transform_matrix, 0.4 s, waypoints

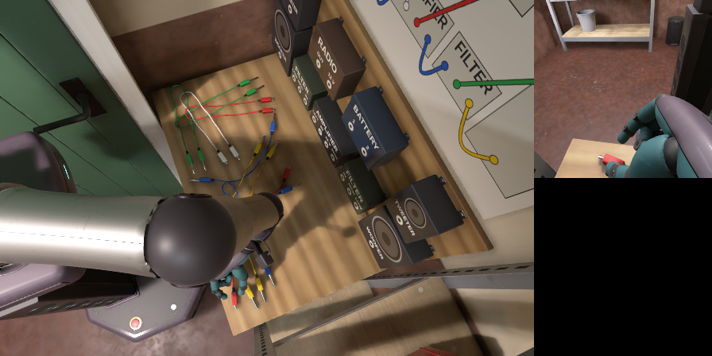R 351 -229 49, -9 -64 -77, -99 14 -1, 13, tips 15 27 125, 15 66 125, 6 44 75, -10 40 66, -21 39 60. Base. Camera 404 -233 892, 15 27 -95, 92 -38 4
matrix: -0.114 -0.990 -0.088 0.351 -0.758 0.144 -0.636 -0.229 0.642 -0.005 -0.767 0.049; gripper: 0.013; thumb: 0.015 0.027 0.125; index: 0.015 0.066 0.125; middle: 0.006 0.044 0.075; ring: -0.010 0.040 0.066; little: -0.021 0.039 0.060
base: 0.000 0.000 0.000

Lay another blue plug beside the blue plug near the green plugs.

matrix: 0.221 -0.958 0.184 0.392 -0.734 -0.288 -0.615 -0.174 0.642 0.001 -0.767 0.067; gripper: 0.014; thumb: 0.015 0.028 0.125; middle: 0.006 0.044 0.074
